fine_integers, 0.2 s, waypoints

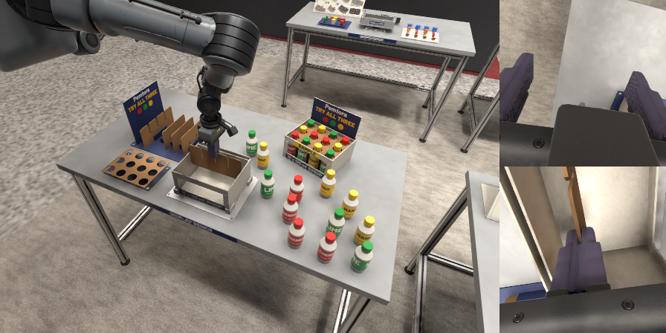R 319 -327 147, -1 -1 -100, -96 -28 1, 2. L 576 392 285, 7 0 -100, 32 -95 2, 94. Base. Camera -197 -935 826, 55 48 -68, 66 -75 1
31877,-32696,14670,25043,-18849,-18,211,57615,39218,28466,30911,5135,1028,9400,0,0,0

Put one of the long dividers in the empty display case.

31870,-32696,11270,25094,-18839,52,37,57619,39210,28466,30905,5133,1027,9400,0,17,-2
